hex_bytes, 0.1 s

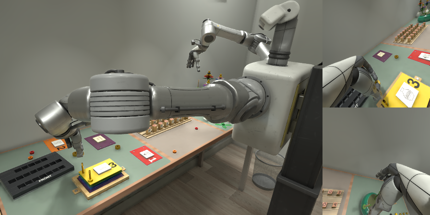R 210 251 1353, 0 100 0, -31 0 95, 104, tips 9 -10 133, 25 112 135, 7 113 135, -11 113 131. L -276 463 697, 21 97 9, 35 1 -94, 2, tips 18 -38 122, 19 -64 123, 7 -48 74, -11 -44 65. Base. Camera 569, 2 36 93, 100 -5 0

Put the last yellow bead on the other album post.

8008008008008008000008008008008008008008008008008008008008088867EE7EF7FA836FFF800800800800800800800800800800800800800800800
